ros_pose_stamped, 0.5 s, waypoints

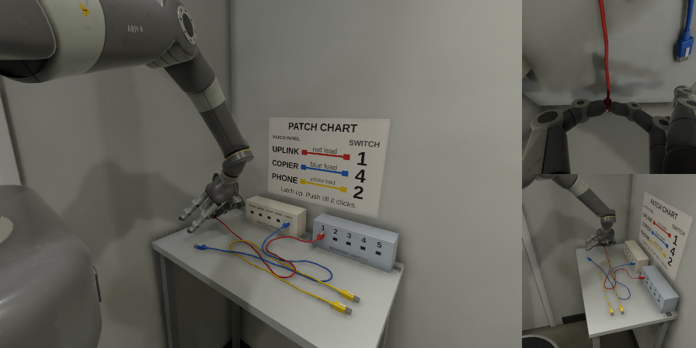R 654 428 61, -1 47 -89, -100 5 4, 7, tips 0 -18 158, 30 113 167, 0 12 161, -30 111 168. Camera 126 -241 421, 75 62 -23, 64 -77 1
pose: {position: {x: 0.6538, y: 0.4277, z: 0.0611}, orientation: {x: -0.666, y: 0.707, z: 0.177, w: 0.161}}
gripper: {position: 0.0072}
thumb: {thumb_x: 0.0000, thumb_y: -0.0183, thumb_z: 0.1585}
index: {index_x: 0.0303, index_y: 0.1126, index_z: 0.1670}
middle: {middle_x: 0.0000, middle_y: 0.0121, middle_z: 0.1605}
ring: {ring_x: -0.0303, ring_y: 0.1108, ring_z: 0.1683}

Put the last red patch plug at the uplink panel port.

pose: {position: {x: 0.6716, y: 0.3848, z: 0.0830}, orientation: {x: -0.525, y: 0.817, z: 0.144, w: 0.189}}
gripper: {position: 0.0000}
thumb: {thumb_x: 0.0000, thumb_y: -0.0078, thumb_z: 0.1525}
index: {index_x: 0.0303, index_y: 0.1063, index_z: 0.1709}
middle: {middle_x: 0.0000, middle_y: -0.0039, middle_z: 0.1505}
ring: {ring_x: -0.0303, ring_y: 0.1083, ring_z: 0.1694}
